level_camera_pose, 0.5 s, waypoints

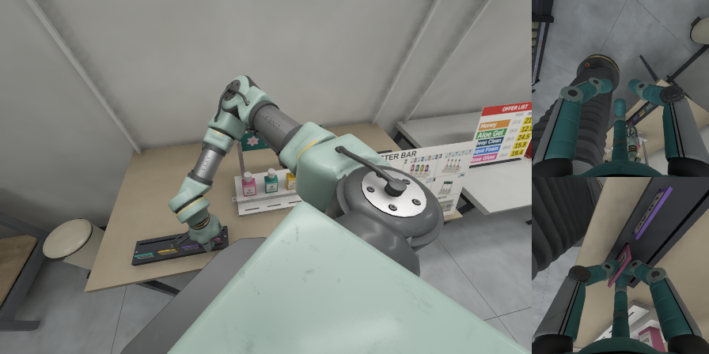R -182 635 228, 0 100 -1, -19 1 98, 0, tips 0 -10 146, 5 4 146, -5 4 146. L -533 295 -221, 1 100 0, -96 1 27, 26, tips 0 21 147, 18 -10 146, -18 -11 146. Base. Head -49 52. Camera 1512, 0 78 62, 100 0 0
R454659307500600499481501598000t500500500i500500500m500500500 L367574195501600500404501527026t500500500i500500500m500500500 B500500500 E500500

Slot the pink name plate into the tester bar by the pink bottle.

R459649313500600499481501598019t500521486i478484481m522484482 L367574195501600500404501527025t500501500i499500500 E501500
